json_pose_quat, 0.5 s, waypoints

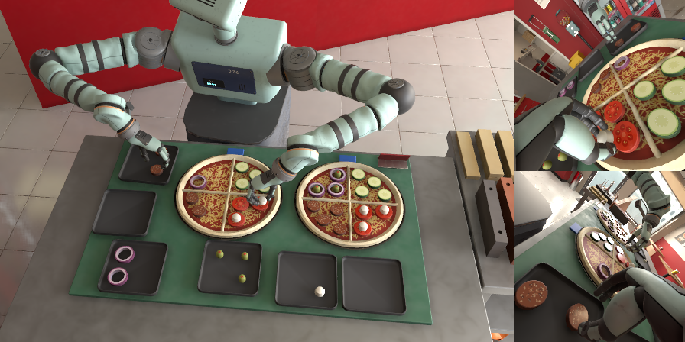R 435 -129 62, 0 1 -100, 13 99 1, 42, tips 12 12 105, 18 66 106, 4 67 106. L 501 198 66, 1 0 -100, -43 90 0, 19, tips 13 -23 105, 18 -55 105, 3 -55 105. Base. Camera 1321 387 1140, -64 -16 -75, -23 97 -1
{"right": {"position": [0.435, -0.129, 0.062], "rotation": [0.002, 0.066, 0.998, 0.003], "gripper": 0.042, "thumb": [0.012, 0.012, 0.105], "index": [0.018, 0.066, 0.106], "middle": [0.004, 0.067, 0.106]}, "left": {"position": [0.501, 0.198, 0.066], "rotation": [0.003, -0.221, 0.975, 0.001], "gripper": 0.019, "thumb": [0.013, -0.023, 0.105], "index": [0.018, -0.055, 0.105], "middle": [0.003, -0.055, 0.105]}, "base": [0.000, 0.000, 0.000]}

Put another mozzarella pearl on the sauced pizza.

{"right": {"position": [0.433, -0.133, 0.056], "rotation": [0.002, 0.063, 0.998, 0.002], "thumb": [0.013, 0.013, 0.105], "index": [0.018, 0.065, 0.106]}, "left": {"position": [0.487, 0.187, 0.045], "rotation": [-0.001, -0.204, 0.979, 0.001], "gripper": 0.004, "thumb": [0.013, -0.027, 0.104], "index": [0.018, -0.053, 0.104], "middle": [0.003, -0.053, 0.105]}}
